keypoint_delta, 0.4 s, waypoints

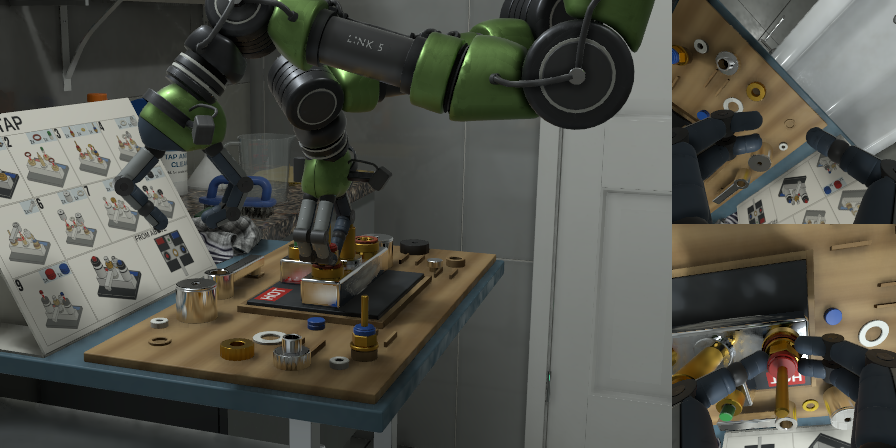R -9 299 1180, 0 100 0, -38 0 -93, 22, tips 0 -21 129, 12 18 131, -12 19 131. L -159 215 989, 0 100 0, -94 0 -33, 38, tips 0 28 129, 12 -27 131, -12 -27 131. Base. Camera 379, 0 21 98, 100 0 0

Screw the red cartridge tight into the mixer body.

R500500501457499506540499496t500495500i500504500m500504500 L500500500496500499504500502t500500500i500500500m500499500 B500500500
